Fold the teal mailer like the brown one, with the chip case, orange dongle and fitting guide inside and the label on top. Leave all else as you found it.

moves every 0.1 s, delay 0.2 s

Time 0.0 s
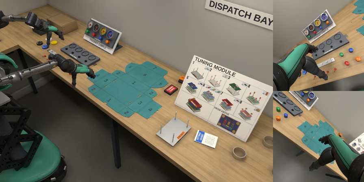C543 R428711496501600500561500579096t515488623i521606624m504606625r487607622l472604602e356651417 L368708590499600500440500420096t515512623i521394624m504394625r487393622l472396602e279678609

hold
R500496500 L500496500e501505499
R499489499e503502493 L499488499e504510495
R499479499e505499490 L499478499e505510491
R499473499501500499500e505494490 L499473499501500499500e506506488
R499472499e505488493 L500473499e507504486
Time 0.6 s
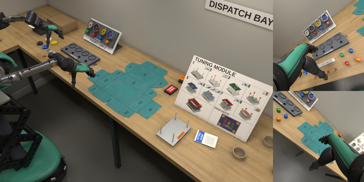C543 R428707496501600500561499579096t515488623i521606624m504606625r487607622l472604602e357652415 L368704590499600500439500420096t515512623i521394624m504394625r487393622l472396602e281681608

R500475500500500500500e506485495 L500476501500500500500e507503485
R501481501e507483497 L500482502e505503485
R501490502499500501500e506484498 L500491502e504507485
Re504492500 Le504511489
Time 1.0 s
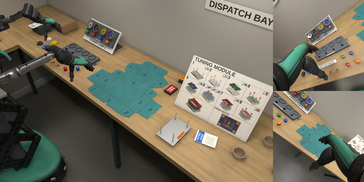C543 R428696496501600500561499579096t515488623i521606624m504606625r487607622l472604602e359646412 L368693590500600500439500421096t515512623i521394624m504394625r487393622l472396602e283682602

L500502500500500501500
hold
hold
hold
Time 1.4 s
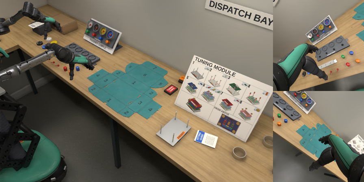C543 R428696496500600500561500579096t515488623i521606624m504606625r487607622l472604602e360644412 L368693590499600500439499421096t515512623i521394624m504394625r487393622l472396602e284685599

hold
B499498500
B499495499
B498490499
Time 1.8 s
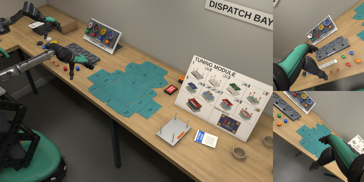C543 R428696496501600500561500579096t515488623i521606624m504606625r487607622l472604602e360644412 L368693590499600500439499421096t515512623i521394624m504394625r487393622l472396602e284685599

B497486499
B496481498
B495477498
B494473497
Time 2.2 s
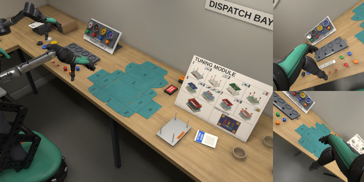C543 R431696492501600500561500579096t515488623i521606624m504606625r487607622l472604602e363644408 L372693586499600500439499421096t515512623i521394624m504394625r487393622l472396602e288685595

B493470497
B492467496
B492463497
B491460496
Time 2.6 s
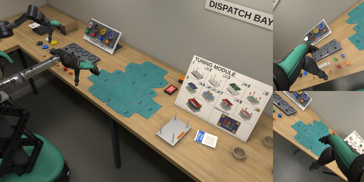C543 R439696481501600500562500579096t515488623i521606624m504606625r487607622l472604602e370644398 L380693576499600500438499421096t515512623i521394624m504394625r487393622l472396602e296685586

B491457496
B490455495
B489453496
B488451495
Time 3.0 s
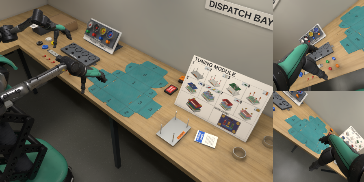C543 R450696466501600500563500578096t515488623i521606624m504606625r487607622l472604602e380644384 L393693561499600500437499422096t515512623i521394624m504394625r487393622l472396602e308685572

B488450495
B489448495
B488447495
B488446495
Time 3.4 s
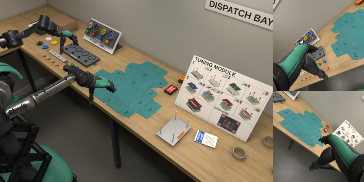C543 R464696445501600500564500577096t515488623i521606624m504606625r487607622l472604602e391644366 L408693541499600500436500423096t515512623i521394624m504394625r487393622l472396602e322685556

B488447494
B488447495
B488447495
B488448495
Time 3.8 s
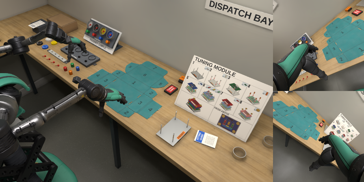C543 R478696426501600500565500576096t515488623i521606624m504606625r487607622l472604602e403644348 L423693522499600500435499424096t515512623i521394624m504394625r487393622l472396602e337685538

B489450494
B489451495
B490453496
B490455496
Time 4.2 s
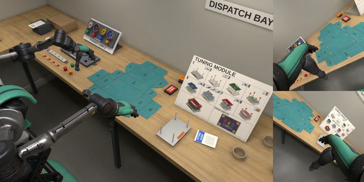C543 R490696407501600500566500575096t515488623i521606624m504606625r487607622l472604602e415644330 L437693504499600500434499425096t515512623i521394624m504394625r487393622l472396602e351685521

B490458495
B491460496
B492464496
B493467497
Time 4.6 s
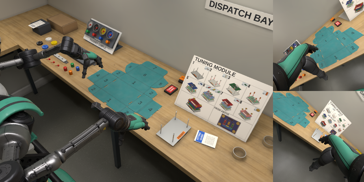C543 R499696393501600500567500574096t515488623i521606624m504606625r487607622l472604602e424644315 L447693491499600500433499426096t515512623i521394624m504394625r487393622l472396602e363685507

B493471497
B494474498
B495478498
B496482498
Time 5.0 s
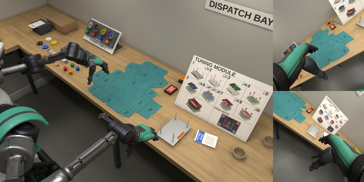C543 R506696382500600500568500574096t515488623i521606624m504606625r487607622l472604602e430644304 L455693480499600500433499426096t515512623i521394624m504394625r487393622l472396602e371685496

B497486498
B498490499
hold
hold
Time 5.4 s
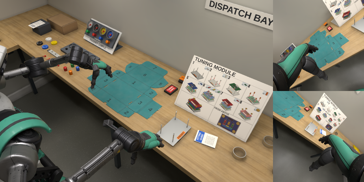C543 R509696376500600500568500573096t515488623i521606624m504606625r487607622l472604602e434644298 L459693474499600500432499426096t515512623i521394624m504394625r487393622l472396602e375685491

hold
hold
hold
hold
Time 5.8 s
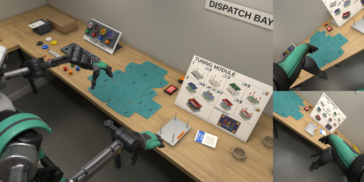C543 R509695376501600500568500573096t515488623i521606624m504606625r487607622l472604602e434644298 L458693475499600500432499426096t515512623i521394624m504394625r487393622l472396602e375685491

hold
Li499500500m500507500r500502500
Li497500500m500533494r500520501l501508504
Li495500500m501556473r501552487l503537506
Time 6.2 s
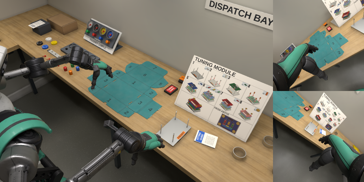C543 R509696376501600500568500573096t515488623i521606624m504606625r487607622l472604602e434644298 L459693474499600500432499426096t515512623i521394624m504398625r488395622l472396602e375685491

Li495500500m502552456r502563457l507561486
Lm502530460r502544447l507556457
Lm501509477r502516459l505529452
Lm500502492r501502485l501504470
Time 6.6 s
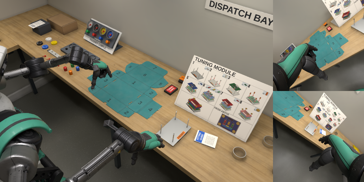C543 R509696376501600500568500573096t515488623i521606624m504606625r487607622l472604602e434644298 L458693474499600500432499426072t515512623i515395624m506455582r489460577l480461579e375685491

Lm500501494r500500498l500499493
Lr500500498l500500498
Rm500498500 Lr500500498l500500498
Ri498500500m500481499r500489501l500498501 Ll500500498
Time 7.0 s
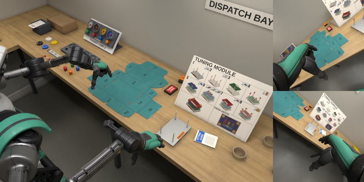C543 R509696376501600500568500573096t515488623i521606624m504606625r487607622l472604602e434644298 L458693474499600500432499426072t515512623i515395624m506457575r490460569l479461562e375685491

Ri496500500m500456485r500458494l502476507 Lr500500498
Ri495500500m502444462r502436467l506446496
Ri496500500m502457456r503447447l507438468
Rm502480467r502475452l504460454
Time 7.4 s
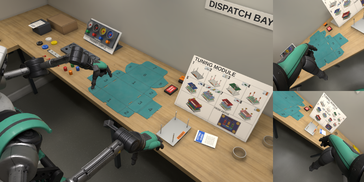C543 R509696376501600500568500573081t515488623i518606624m504563611r488565615l474579609e434644298 L458693474499600500432499426072t515512623i515395624m506457574r490460567l479461560e375685491

Rl502486464
Rm500498493
Rm500500495r500500498l501500497
Rr500500499l501500498
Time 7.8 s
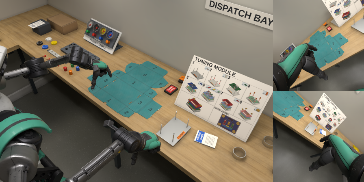C543 R509696376501600500568500573071t515488623i515605624m506543578r490540567l478538564e434644298 L458693474499600500432499426072t515512623i515395624m506457574r490460566l479461560e375685491

R501503509l501500498 L498504508e493497507
R502507522 L496510520500501500500e483492516
R503514540499499501500l500500498 L493519538499501501500e472492523
R505519555499498501500 L491525553499502501500e466500523
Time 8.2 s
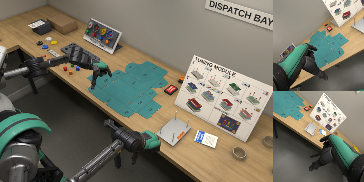C543 R510697379501600500568500573072t515488623i515605624m506544574r490540566l479538562e437644299 L458695477499600500432500427072t515512623i515395624m506457574r490460566l479461560e372684494

R506523564499498501500 L489530561498502501500e465509519
R506523566499498500500l500501499 L489532562498502501500
R506523565500498500500 L489530562499502500500
R507523564500498500500 L489530561500503500500
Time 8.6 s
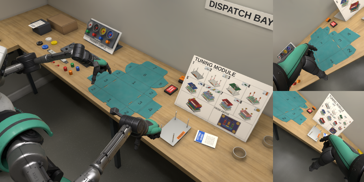C543 R512705403499600498566502575072t515488623i515605624m506544574r490540566l479538560e458654310 L454706500497600498430497429072t515512623i515395624m506457574r490460566l479461560e359685502

R507523565e539568557 L488531560500502501500
R506522566499498500500e529559562 L489531561499502501500
R506521567 L489531561499502500500
R507522566499498499500 L488530562499502500500
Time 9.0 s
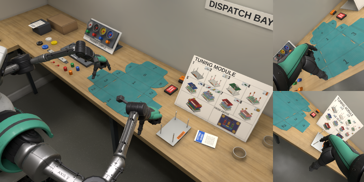C543 R515715429497600497564504577072t515488623i515605624m506544574r490540566l478539560e474680331 L450719524496600497428495431072t515512623i515395624m506457574r490460566l479461560e351689504

R507523566499498499500 L488531561499502501500
R507523565 L489530560499502501500
R507523565500498500500 L492525549500502500500
R507522565500498500500 L494518534
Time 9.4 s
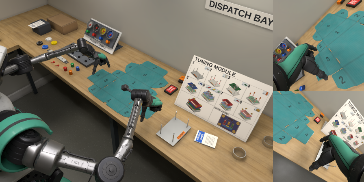C543 R518724455497600496562505578072t515488623i515605624m506544574r490540566l478539560e478692359 L446731549494600495426492434072t515512623i515395624m506457574r490460566l479461560e352689504

R507522565 L498510518
R507523563500498499500 L499505507
R506528549 L502512502
R506534532 L503525502
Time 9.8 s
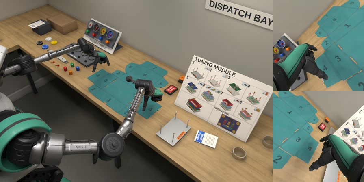C543 R521734481495600495560507580072t515488623i515605624m506544574r490540566l478539560e474693387 L444737559494600495425493434072t515512623i515395624m506457574r490460566l479461560e355689502

R506535515 L503532502
R505530506 L502528501
R504521500 L501520500
R502513499500500499500 L500513499
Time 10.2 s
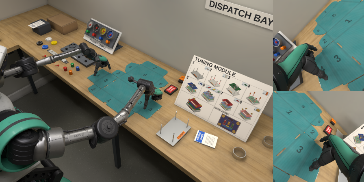C543 R522747490496600494559507580072t515488623i515605624m506544574r490540566l478539560e467693400 L445747560494600495425493434072t515512623i515395624m506457574r490460566l479461560e359692500

R501507499 L500507500
R501507499
hold
hold
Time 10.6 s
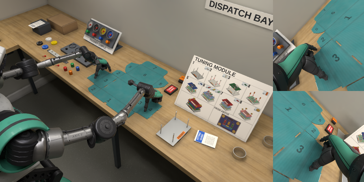C543 R522749490497600496559505580072t515488623i515606623m506544574r490540566l478539560e467694400 L445750560496600496425494434072t515512623i515393623m506457574r490460566l479461560e360693499

hold
Li501501501
hold
hold
R500504496 L498503499
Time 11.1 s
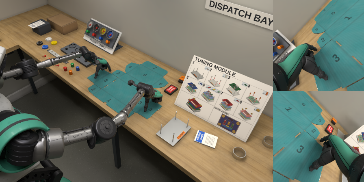C543 R523749490498600496559504580072t515488623i515605624m506544574r490540566l478539560e467694400 L445750560496600496425495434072t515512623i515394624m506457574r490460566l479461560e359693499

R498503493 L495501496498500502500
R491501485e511507477 L488500489i502500500
R483500477497500501500 L481499480
R475500468i500496501 L473499472
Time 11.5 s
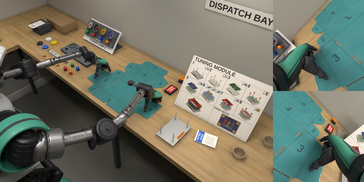C543 R522749489497600496559505580073t515488623i515609623m506544574r490540566l478539560e469696395 L444749559495600496425494434072t515512623i515394623m506457574r490460566l479461560e355694501

R470500464i500495502 L470500467i500501500
R468501463i500495502 L468500466
R468501464499501502500i501495501 L469501466499501501500i499498499e456504503
R470501466 L470501467e459500502
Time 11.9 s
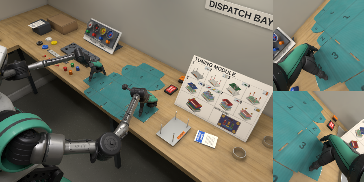C543 R512749477498600495560506580073t515488623i515608623m506544574r490540566l478539560e473701377 L434749548495600496425494434070t515512623i516397625m506457574r490460566l479461560e337700503

R472501467i501496501 L472501469i499495498
R478501474i500496501 L478500476
R485500482i500494502 L485499484i500495498
R493494492i500492502 L494493493
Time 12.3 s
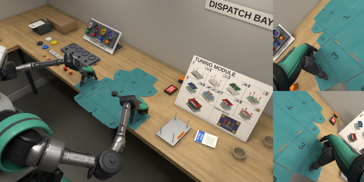C543 R500749465497600495560505579072t515488623i516606623m506544574r490540566l478539560e474703362 L423749536495600496424493435071t515512623i515396624m506457574r490460566l479461560e322700504

R500486499i500492502 L500485500
R504472504i500496501e506488507 L504471505i500497499
R506462506i500505499 L505462506i500498499
R505462505i500508499 L505462505
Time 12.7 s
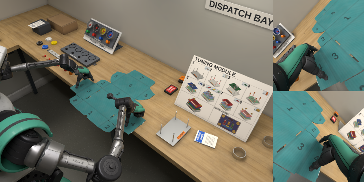C543 R498745462496600494560507579068t515488623i516597625m506544574r490540566l478539560e475701361 L421745534494600495424492435071t515512623i515396624m506457574r490460566l479461560e321698504

R503471503 L504471503
R501484501i500503499 L502484501i500498499
hold
R500499500 L500499500
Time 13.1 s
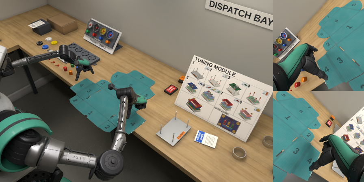C543 R500732464496600494560507579071t515488623i516605624m506544574r490540566l478539560e476697364 L422732535494600495424492435070t515512623i515398625m506457574r490460566l479461560e324695506

hold
hold
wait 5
R488503505500497499500 L513496499498500503500t500496501i500503500
R474506511501494499500 L528492499495499507500t500491501i500508500
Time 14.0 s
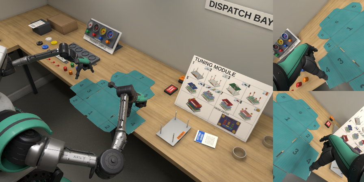C543 R500731464496600494560507579071t515488623i516605624m506544574r490540566l478539560e476697364 L422731536494600495424492435069t515512623i515399625m506457574r490460566l479461560e324694506

R458510519502490499500 L544490502493499511500t500489501i500510500
R449513523503487499500 L550492507493499512500t500487500
R443515525503486499500 L541496512495499509500t500488500i500508499
R445516524503486498500e492512516 L523502515498499505500t500496500i500503500
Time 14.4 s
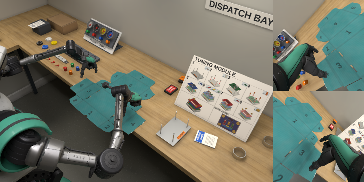C543 R488734469498600496552505585071t515488623i516605624m506544574r490540566l478539560e475700367 L434729536484598488427479435055t515503624i515409626m506457574r490460566l479461560e347690505

R459521517503490499500 L508504513t500485500i500516499m500500498r500499498l500499498
R476526509502495499500 Lt500496500i500502500m500499500r500499500l500499500
R491527502 Lt500487499i500512499m500500499r500500499l500500499
R498522500 Lt500503500i500494500m500500501r500500501l500500501
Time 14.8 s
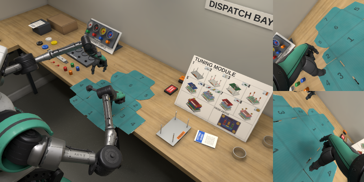C543 R470741478500600499538501593071t515488623i516605624m506544574r490540566l478539560e471705372 L443729540477596484429472435037t515490625i515420625m506457573r490460565l479461559e358686502

R501515500 Li500496500
R500510500
R500507499i500501500
R500507499i500501500
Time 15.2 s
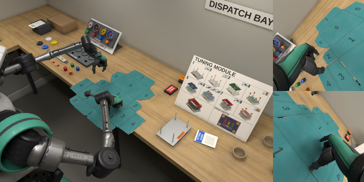C543 R469749479501600500537500593072t515487623i515605624m506544574r490540566l478539560e470708371 L443729540477596485429473435037t515489624i515417625m506457574r490460566l478461560e358687502

R501507499501500499500
R500506498503500497500
R499505497505500495500t502502501
R499505497506500494500t501503501
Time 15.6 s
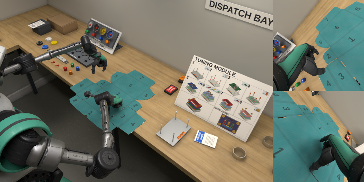C543 R468749479502600502537498593073t514486622i515605624m506544574r490540566l478539560e470708370 L443729540478596485429473435039t515490624i515416625m506457574r490459566l478461560e358687502

R499505497508500493500t502503501
R499505497508500493500
R499505497508500492500i501502499
R499505497508500492500t502503501i501501499
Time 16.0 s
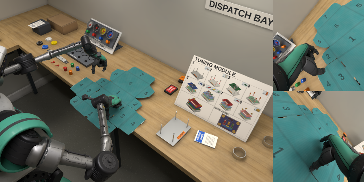C543 R468748479511599510536486592072t514487623i515605624m506544574r490540566l478539560e469710366 L443729540478596485429473435039t515490624i515416625m506457574r490459566l478461560e358687502

R500505497508500493500 L501503501
R500505498507500494500i501499500 L502508503
Ri501497501 L505517505
R501506500502500498500i501494502 L507525507
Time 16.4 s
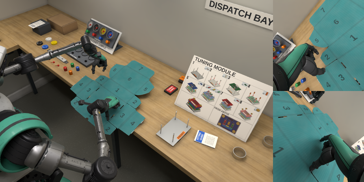C543 R468748478520596520534473590072t515488623i515606623m506544574r490540566l478539560e468711362 L443729540478596485429473435039t515490624i515416625m506457574r490459566l478461560e358687502

Ri501492503 L505529505
Rt502503501i501491503 L502527501
Ri501490503 L495520494
Ri501490503 L490513488e480511506
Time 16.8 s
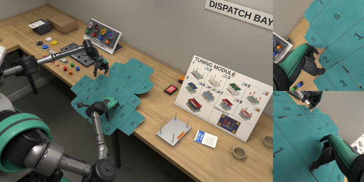C543 R468747478523595523533470589072t515487622i515604624m506544574r490540566l478539560e468712361 L445739542477596484429473435039t515490624i515416625m506457574r490459566l478461560e361690499

R502507500498500502500t503504501i501490502e503497501 L490506487499500500500
R503507500495500504500i501491502 L494502491498500501500
R503508501493500506500t503503500 L500499496497500501500
R503508501492500508500t504501500 L502498498497500501500
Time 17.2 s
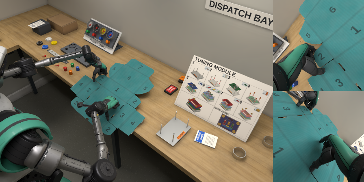C543 R467747478521595522534472590069t514487622i516599626m506544574r490540566l478539560e469711363 L441743538477596484429473435039t515490624i515416625m506457574r490459566l478461560e355693501

R503508500492501508500t504498499 L503496498497501501500
R503508500491501508500t505496499 L503496499498501502500
R503508500491501507500t504497499 L503496499497500502500
R503508500491501508500i499494501 L503496498i500502500
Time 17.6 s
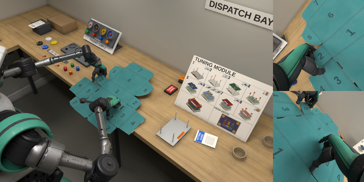C543 R468748479512599512535484592069t514486620i517597626m506544574r490540566l478539560e470709367 L441743537476595480429469437040t515490624i515415625m506457574r490459566l478461560e357692501

R502508499492501507500t504498500 L505493497498500501500
R501508498494501505500i498496501 L508490493
R502508497495501503500t502500501 L513487488i500503501
Rt498502502 L518488484
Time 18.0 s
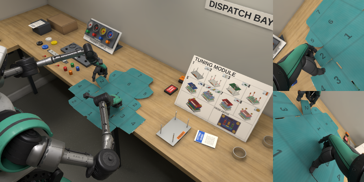C543 R468748479503600503536496593071t517483620i516596626m506544574r490540566l478539560e470708370 L443740536474594477430465438040t515491624i515415625m506457574r490459566l478461560e360690500

Rt497503502i499496500 L523493481499500500500
Rt497504502 L524499480
R502509498i499498500 L522507481
Rt498504501 L520512483i501501499
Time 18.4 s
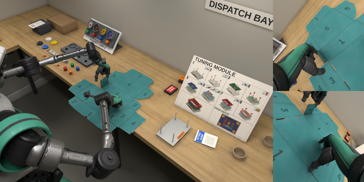C543 R468748479501600502536497593070t516485622i515597626m506544574r490540566l478539560e470707371 L450736529474594477430465438039t515491624i514416626m506457574r490459566l478461560e366688497

Rt499504501 L515515487
L511515492
Rt499504502i500496501 L507512496i501499500
Li501498500
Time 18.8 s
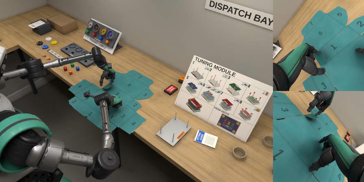C543 R468748479501600502536498593070t515486622i515599625m506544574r490540566l478539560e470707371 L456740522474594477430465438038t515491624i515418625m506457574r490459566l478461560e371689493

Rt499505502 L498496504
L492486509i500497500
Rt500505502 L489473513
Ri501496501 L489464512
